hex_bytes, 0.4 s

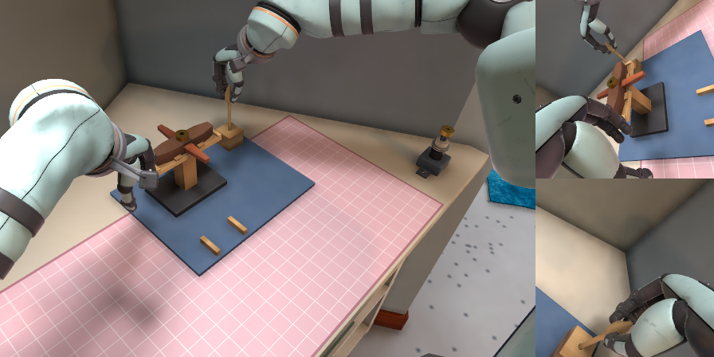R -41 440 676, 0 100 0, -68 0 74, 8, tips 13 27 104, 20 48 106, 5 49 105. L -147 429 409, 0 100 0, -13 0 -99, 41, tips 13 -13 104, 18 -66 105, 4 -66 105. Camera 566, 5 69 72, 100 -7 0

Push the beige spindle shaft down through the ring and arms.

7D68075E3800800800FFF8008008008008008008008008008008008008008008007DA800800800800800800800800800
